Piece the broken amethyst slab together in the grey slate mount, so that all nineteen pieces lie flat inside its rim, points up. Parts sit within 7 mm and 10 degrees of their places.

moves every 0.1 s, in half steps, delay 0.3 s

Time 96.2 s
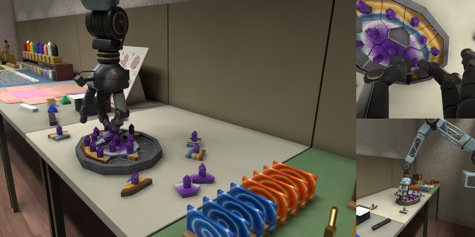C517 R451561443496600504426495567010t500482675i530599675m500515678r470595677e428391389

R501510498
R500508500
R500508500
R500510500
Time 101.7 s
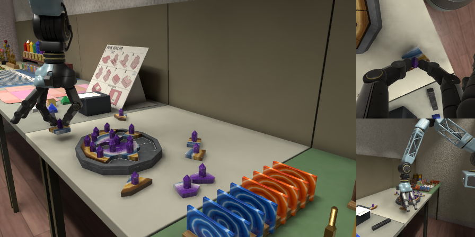C517 R406563460496600500401496487010t500481675i530617663m500514677r470617664e413392406

R615476456500578500500i500492505m500480491r500492505
R622490453500582500500i500492505r500492505
R622498451500582500500i500493504r500493504
R623500451500582500500e523506482
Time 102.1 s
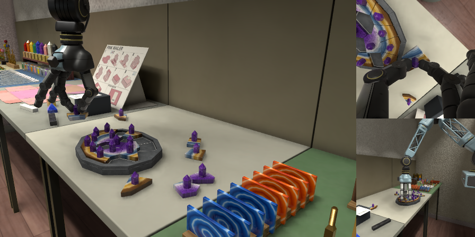C517 R426549452496600502406496533010t500482675i530606670m500515677r470607670e415383392

R620500452500582500500
R616500455498582499500
R608502457498580499500i500498501r500498501
R590508466499578497500
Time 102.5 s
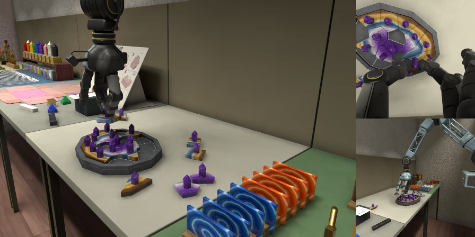C517 R452548442497600504442495581010t500482675i530599675m500514677r470599675e421383386

R568520473501572498500
R540538485501560498500
R522548493499546497500
R505544498498528499500
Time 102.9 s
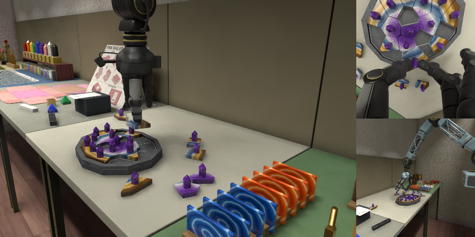C517 R473550434499600505498495600010t500482675i530597676m500514677r470598675e425386385

R500528500500512500500
R499512497501504498500
hold
R497500501
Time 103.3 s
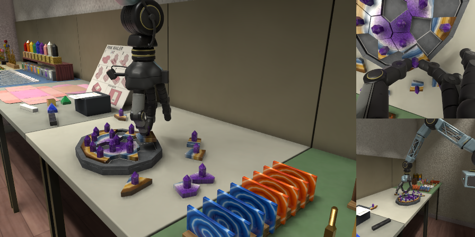C517 R477559433500600504527496596010t500482675i530597676m500514677r470598676e428392390

R499500502
hold
R499502502
R496506503
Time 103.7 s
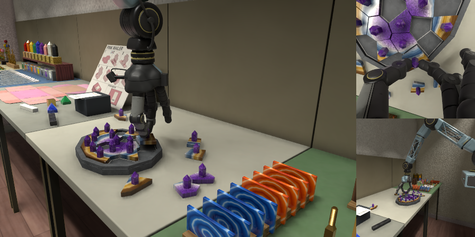C517 R477560432501600505528495596010t500482675i530597676m500514677r470598676e428393391

R497510501
R498512499
R500512500
R500510500
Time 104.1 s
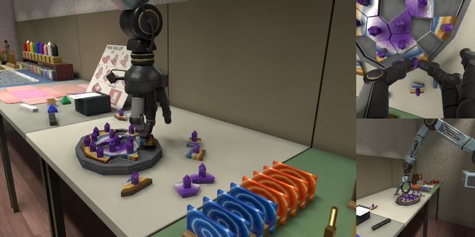C517 R477561433501600505528495596010t500482675i530597676m500514677r470598676e429393392

R500510500
R500508500
hold
hold
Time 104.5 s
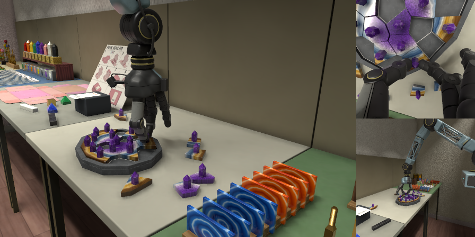C517 R477563433501600505528495596010t500482675i530597676m500514677r470598676e430395392

Rt500510496m500485494
Rt500503499m500495498
Rt500499500m500501500
R500500500
Rt500499500
Rt500499500m500501500
R500498500t500497500m500503500
R500494500t500492500i500509495m500508500r500509495
R502484496t500489500i500516490m500511500r500516491
R506474489t500492500i500516490r500516490
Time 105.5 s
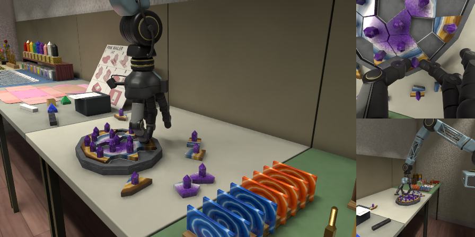C517 R477564433501600505528495596014t500479675i530597676m500517678r470598676e430396393

R514466473t500496500i500516489m500505500r500513491
R525466452i500513490r500507495
R541478426500498500500i500510492r500508493
R550492404r500505496
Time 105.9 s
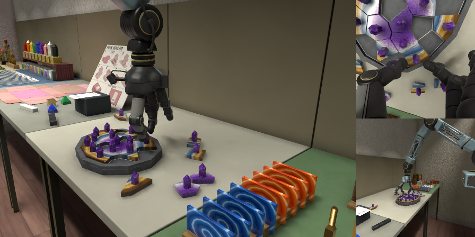C517 R478560431502600505528495596034t500470676i530612667m500527678r470613667e429394391

R557500390r500507493
R560500385r500506495
R560500385499498502500i500501499
R557502390
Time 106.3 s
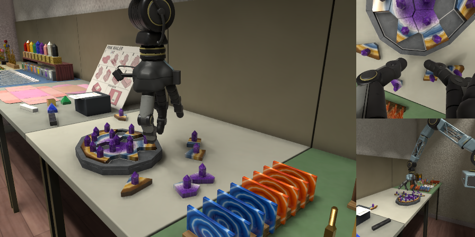C517 R487556415502600505527495596035t500470676i530624658m500528678r470619662e433390380

R549510406
R540518428e526518459
R525524457e522520480
R512524477e515516492
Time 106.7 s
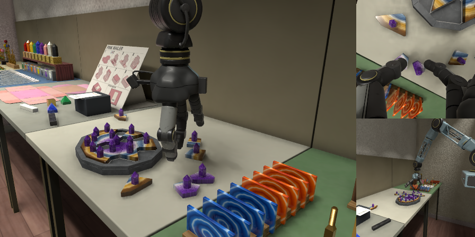C517 R499557391501600505526495596035t500470676i530624657m500528678r470625657e441390363

Re508508497
R500504496
R500500500
hold
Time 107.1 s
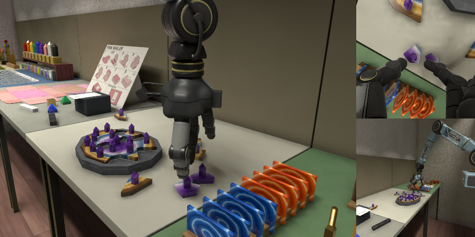C517 R504561382501600505526495596035t500470676i530625657m500528678r470625657e446394357

hold
hold
R500508500t500503500m500497500
R500520500t500504500m500496500
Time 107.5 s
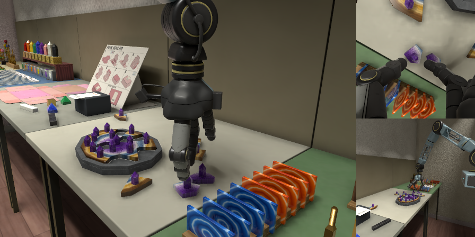C517 R504561382501600504526495596035t500470676i530625657m500528678r470625657e446395357

R500528500t500504500m500496500
R501530498t500504500m500496500
R501524498t500504500m500496500
R500518500t500504500m500496500
Rt500504500m500496500
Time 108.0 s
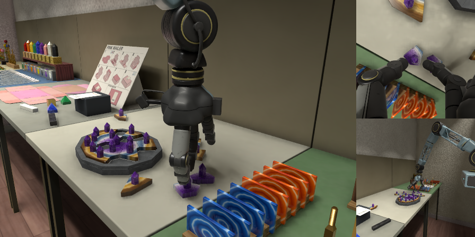C517 R504564382501600504526496596030t500472676i530625657m500525678r470625657e448397357

Rt500504500m500496500
R498500499t500504500m500496500
Rt500504500m500496500
Rt500504500m500496500
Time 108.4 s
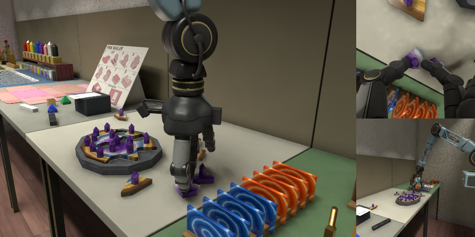C517 R504569382501600504526495596020t500477675i530625657m500520678r470625657e450400358

R500498500t500499500m500499500
R500488500t500504498i500497503m500491496r500498502
R498474504500502500500t500510496i500493506m500483493r500494505
R487448516500506500500t500514494i500493506m500479490r500491508
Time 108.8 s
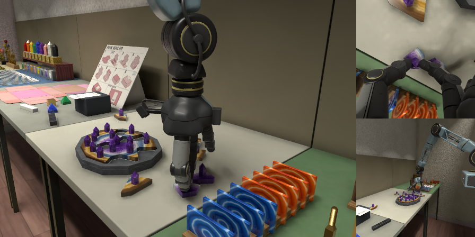C517 R504569382501600504526495596013t500481676i530625657m500517678r470625657e450400358

R476428533500512500500i500492506m500481492r500492507
R461424554500520500500t500514495i500492506r500492506
R446434573500528500500t500513495i500492506m500481492r500492506e430446561
R435456590500534500500i500492505r500494504
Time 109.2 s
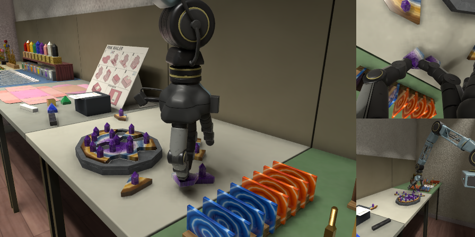C517 R503561384501600505529495596010t500481675i530618662m500514677r470618663e447396358

R428476600500538500500i500492505
R426490599499538502500i500492505
R429496598499536502500i500492505r500502499
R429500596500536500500
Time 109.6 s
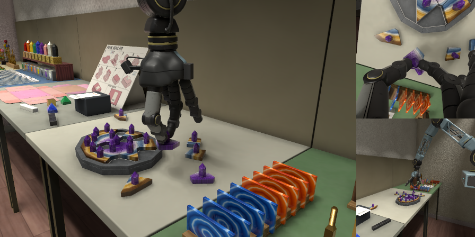C517 R490549401503600505549495587010t500482675i530609669m500515677r470607671e433384369

R430500596500536500500
R432502591500534500500
R439512583500530500500
R452528565500524500500
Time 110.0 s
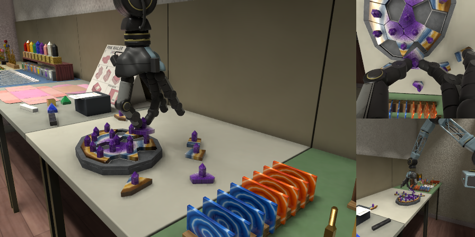C517 R475549421503600504571495570010t500482675i530600674m500515677r470606672e420382387

R468544544500518500500
R481548524500510500500
R492538511
R499520502
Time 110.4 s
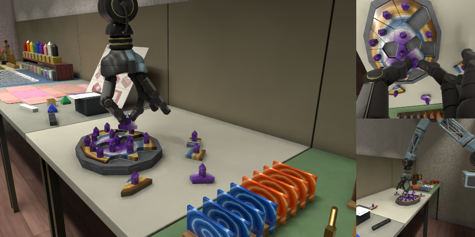C517 R464552436504600503583495555010t500482675i530600675m500515677r470607671e409385402

R501506498
hold
R500500500
hold
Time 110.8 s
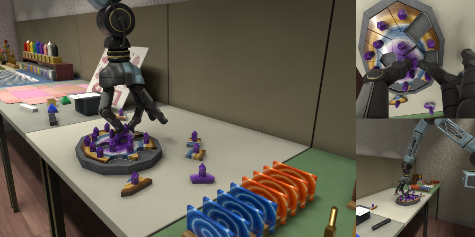C517 R462560440504600502586496551010t500482675i530600675m500515677r470607671e410391407

R499502502
R498506504
R498510504
R499510502
R500510500
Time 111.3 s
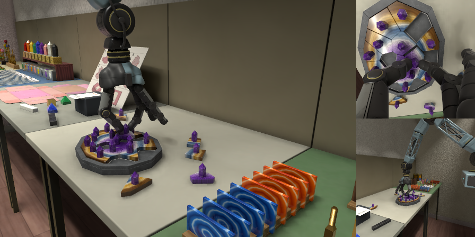C517 R462560440504600502586495551010t500482675i530600675m500515677r470607671e411391407

R500510500
R500510500
R500510500
R501510498
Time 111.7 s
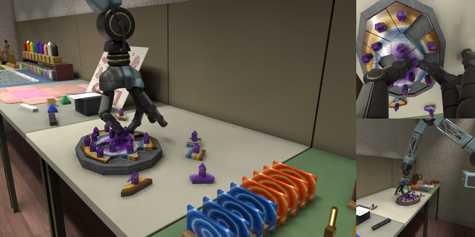C517 R461562440504600502586496551010t500482675i530600675m500515677r470607671e411392408

hold
hold
R498500499
hold
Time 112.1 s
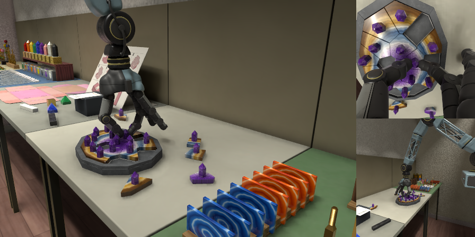C517 R461564440504600502586496551010t500482675i530600675m500515677r470607671e413394409

Rt500509497m500486495r500501499
Rt500503499m500496499r500501500
R500498500t500499500m500501500
Rr500501499
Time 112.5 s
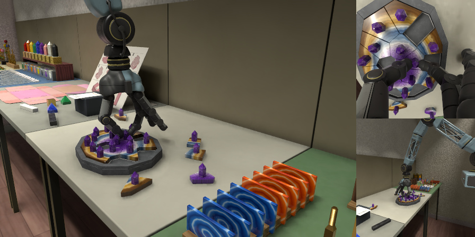C517 R461565440504600502586495551010t500482675i530600675m500515677r470607671e413394409

Rt500499500
Rt500499500m500500499r500499501
Rt500497500m500503500r500498502
R500498500t500492500i500509494m500509500r500507496
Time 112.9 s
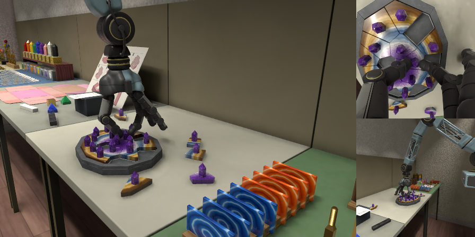C517 R461565440504600502586495551014t500480675i530600675m500517678r470606671e412394409

R500494500t500489500i500515491m500511500r500510493
R503484499t500493500i500516490m500508500
R508474497500502500500i500514490r500510492
R524458492500506500500r500507494
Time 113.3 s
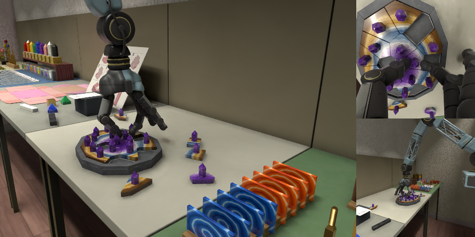C517 R461564440504600502586495551023t500476675i530604672m500522678r470608670e412394409

R545450487500510500500i500505495r500508493
R573460482500516500500i500505496r500509492
R595478477500520500500i500505496
R613492473499524502500r500505496
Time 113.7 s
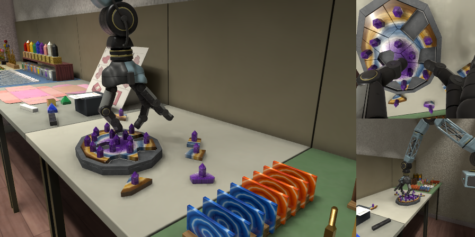C517 R465557439504600502587495549034t500470676i530619662m500527678r470617663e411391407

R620500468500526500500i500504496r500503497e550540495
R619504467500528500500r500501499e552544496
R610510471501526498500e552548496
R593524478501520498500e549552496
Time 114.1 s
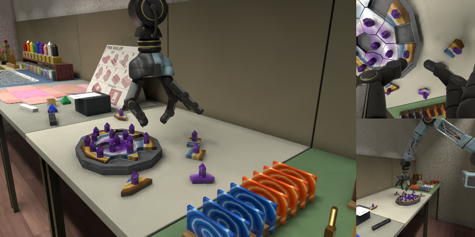C517 R486553434504600501594496534034t500470676i530623659m500528678r470624658e417392403

R568538481501514498500e543552500
R541536490501508498500
R521524495501504498500
R505512498501502498500
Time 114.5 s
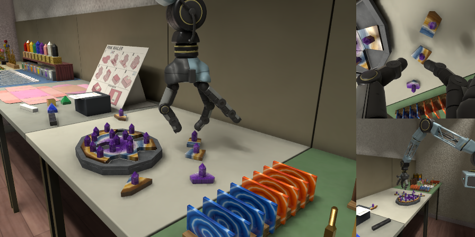C517 R506556429503600501598496519034t500470676i530624657m500528678r470625657e428403402

hold
R500500500
R500498500
hold
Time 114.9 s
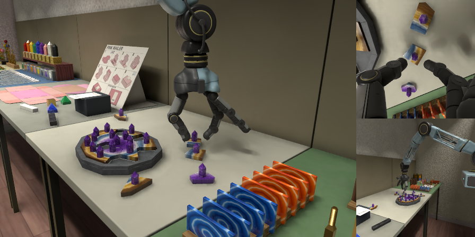C517 R512562427504600501599496515034t500470676i530624657m500528678r470625657e433409402

hold
R500506500t500503500m500497500
R500514500t500504500m500496500
R500524500
R500530500t500504500m500496500
R500528500t500504500m500496500
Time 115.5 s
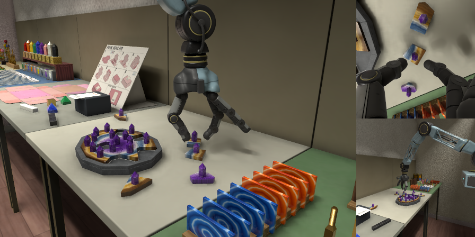C517 R512562427504600501599496515033t500471676i530624657m500527678r470625657e433409402

R500520500t500504500
R500510500t500504500m500496500
Rt500504500m500496500
Rt500504500
